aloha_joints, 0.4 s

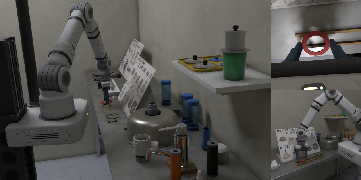R joints -72 47 102 0 32 62, 230 513 844, 0 -1 -100, 17 -98 1, 71. Torso joints 546. Base. Camera 387 -1383 1450, 1 96 -28, 100 -2 -5
[-1.250, 0.816, 1.776, 0.002, 0.559, 1.074, 0.64, 0.546, 0.000, 0.000, 0.000]

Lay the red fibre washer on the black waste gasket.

[-1.181, 0.607, 1.904, 0.004, 0.638, 1.111, 0.54, 0.546, 0.000, 0.000, 0.000]
